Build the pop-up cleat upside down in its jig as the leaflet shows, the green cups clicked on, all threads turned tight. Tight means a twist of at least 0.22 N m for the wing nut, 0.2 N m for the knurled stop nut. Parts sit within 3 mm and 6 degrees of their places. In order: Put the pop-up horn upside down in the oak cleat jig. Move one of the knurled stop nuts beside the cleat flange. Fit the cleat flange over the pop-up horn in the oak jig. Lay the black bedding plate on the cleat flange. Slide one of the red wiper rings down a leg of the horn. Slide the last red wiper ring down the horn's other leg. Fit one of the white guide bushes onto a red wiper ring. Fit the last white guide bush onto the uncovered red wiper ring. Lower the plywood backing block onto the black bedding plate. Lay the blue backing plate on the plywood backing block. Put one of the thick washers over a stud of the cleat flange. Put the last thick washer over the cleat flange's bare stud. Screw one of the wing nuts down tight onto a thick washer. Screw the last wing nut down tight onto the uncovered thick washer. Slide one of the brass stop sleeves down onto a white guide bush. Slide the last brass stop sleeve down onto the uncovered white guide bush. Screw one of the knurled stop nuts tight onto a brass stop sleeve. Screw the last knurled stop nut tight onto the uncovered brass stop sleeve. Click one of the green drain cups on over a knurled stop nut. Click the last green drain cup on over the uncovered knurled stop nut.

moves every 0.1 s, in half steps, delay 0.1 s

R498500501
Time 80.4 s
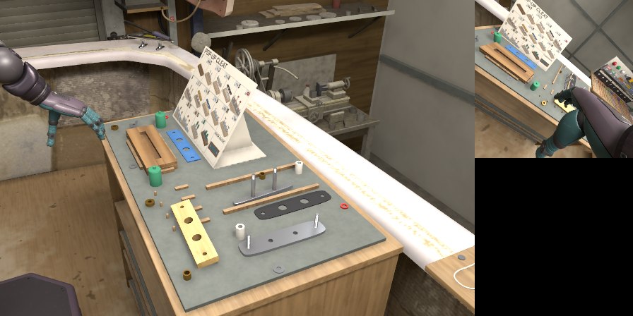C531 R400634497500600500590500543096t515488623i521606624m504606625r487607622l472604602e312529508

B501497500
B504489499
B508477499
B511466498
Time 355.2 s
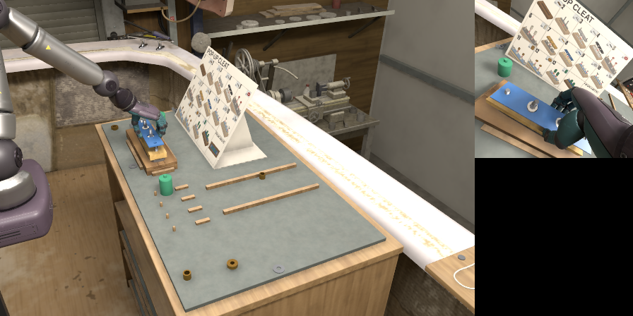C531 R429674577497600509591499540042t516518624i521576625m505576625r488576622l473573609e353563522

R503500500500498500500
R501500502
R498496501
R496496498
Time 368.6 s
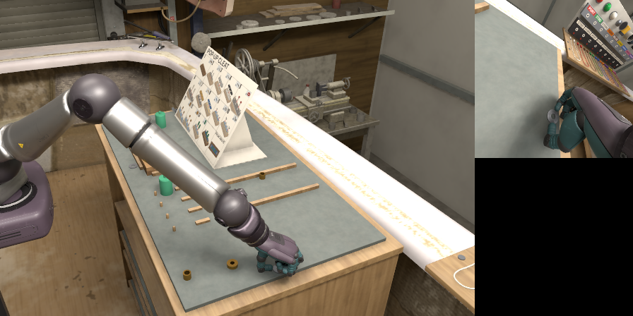C531 R525695443500600500600500508014t517526606i517566608m506543574r490540566l479539560e430590456

Rt501503500i501495500
Rt501504500i501495500
Rt500501499i500499499r500500499
Rt500504498i500497498m500500497r500500497l500500497
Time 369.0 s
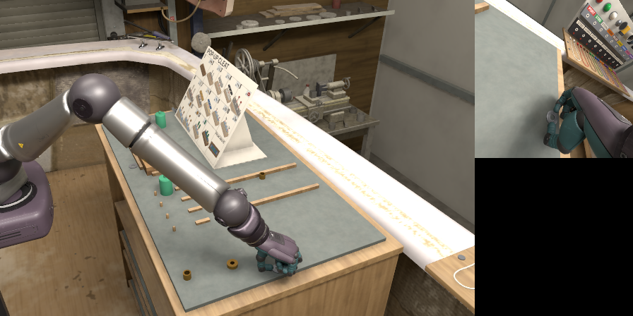C531 R525695443500600500600500508011t517527607i518563608m506543574r490540566l479539560e430590456

R497494500
R498486501t500504498i500495498m500500497r500500497l501500497
R498468501i501495498m500500497r500500497l501501498
R497446502
R484430519500498500500m500500497r500500497l500500498
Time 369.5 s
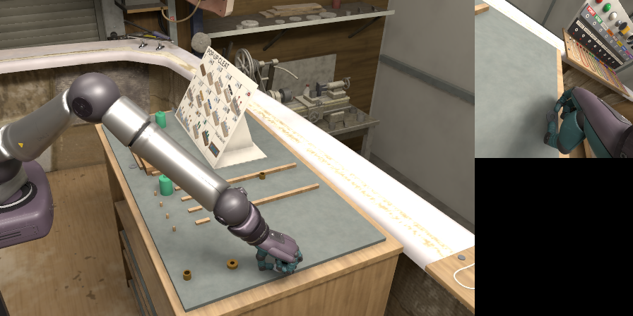C531 R525694443500600500600500508011t518528607i518564608m506544571r490540563l479539556e429589456

R462428550500492500500
R439438585500486500500m501500497r500501498l500500498
R422454613500482500500
R411468628500480500500
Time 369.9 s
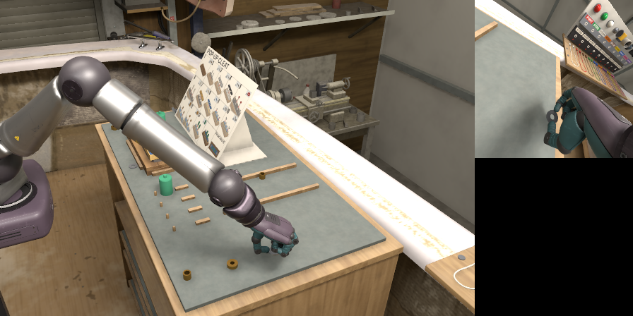C531 R523685446500600500600500510011t518528607i518564608m506544567r490540560l479540554e424581460

R407476633500478500500m500501498r499501498l500501499
R407478636500478500500
R405478637500478500500
R405480637498478501500
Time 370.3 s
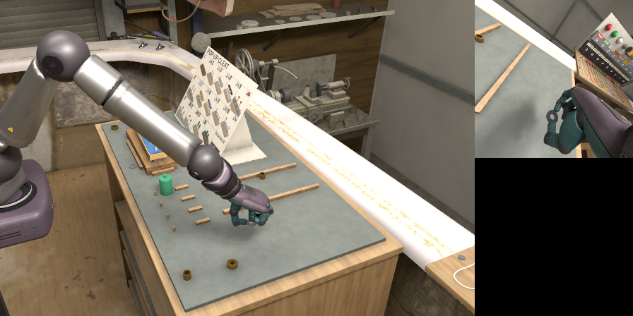C531 R510679466500600500598500520011t518528607i518564608m507544565r490542558l479541553e414570465

R404480636500478503500
R406480635501478502500
R406480635501478502500
R406480635500478500500
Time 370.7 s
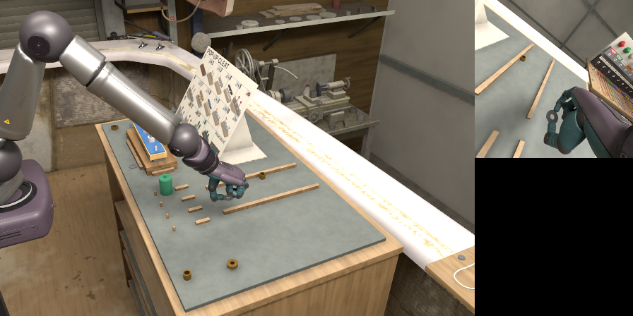C531 R494676491500600499594500533011t518528607i518564608m507545564r490542557l478541552e405563472

R406480635500478500500
R406480635500478500500
R406480635501478502500
R406480635501478502500
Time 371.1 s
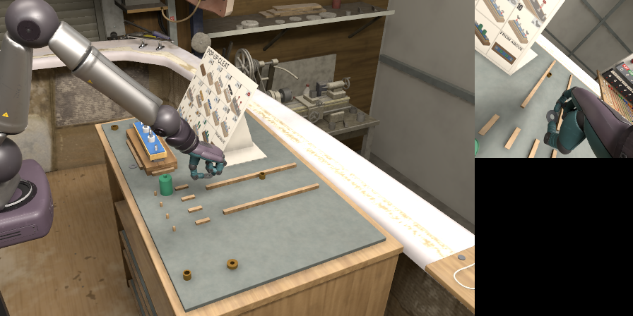C531 R479673512500600499590500544011t518528607i518564608m507545564r490542557l478541552e397558479

R407480633500478500500
R407480633500478500500
R407480633500478500500
R406478635501478502500
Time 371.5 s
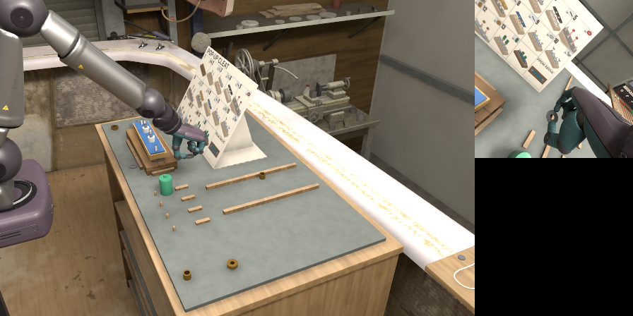C531 R465670534500600499584500554011t518528607i518564608m507545564r490542557l478541552e388556489

R406478635501478502500
R406478635500478500500e441500561
R404480633500478500500e441504561
R404480633502478499500e442508560
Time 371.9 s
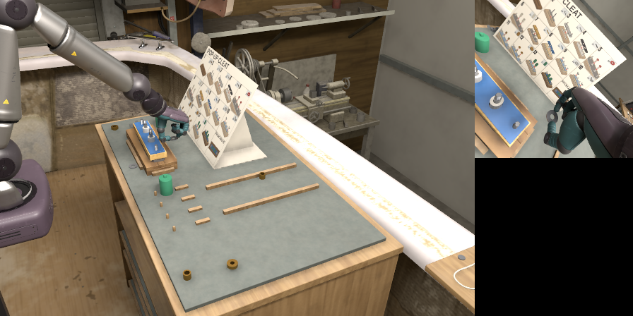C531 R451667555500600499577501564011t518528607i518564608m507545564r490542557l478541552e379555498

R406480635502478499500e447512556
R406478635502478499500
R406478635500478500500
R406484629501478502500
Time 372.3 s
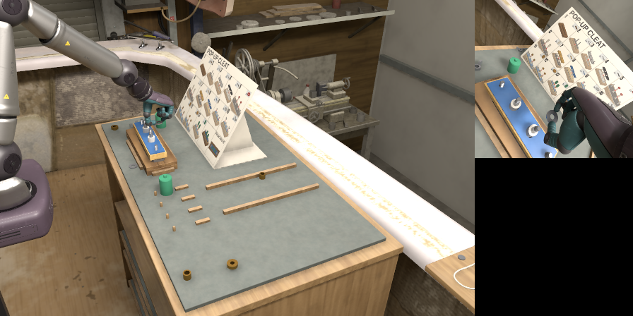C531 R437664577500600499569500573011t518528607i518564608m507545564r490542557l478541552e370557508

R413498621501480502500
R430518597500484500500
R453540565502488499500
R472546533
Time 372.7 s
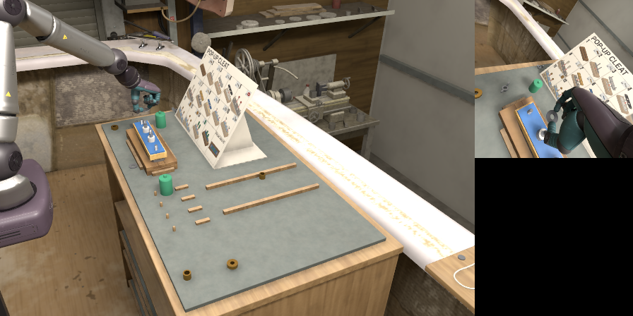C531 R424663597500600499560501580011t518528607i518564608m507545564r490542557l478541552e365560516

hold
hold
hold
hold
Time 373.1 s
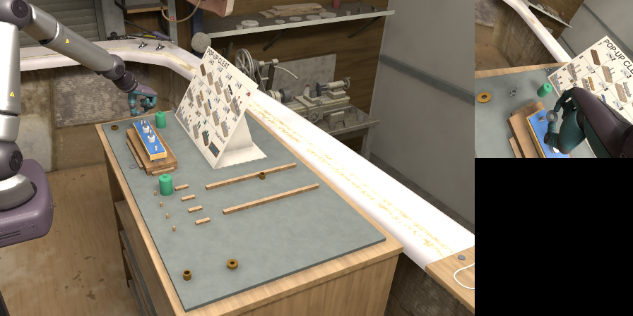C531 R421669601500600500558500581011t518528607i518564608m507545564r490542557l478541552e366563521

R500500497
hold
R499504498502500503500
R493510500505500506500
R490518500509502508500
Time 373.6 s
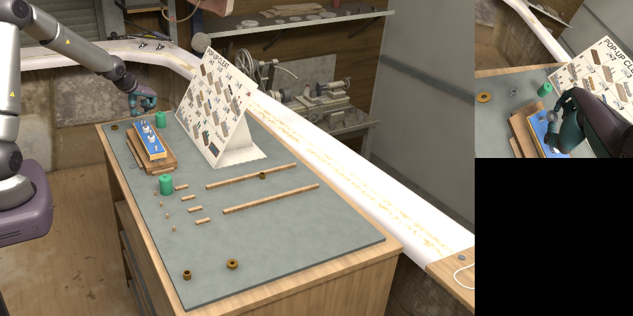C531 R421670601500600500558500581011t518528607i518564608m507545564r490542557l478541552e366563521

R490522500509502508500
R494522499
R497522500
R499522498
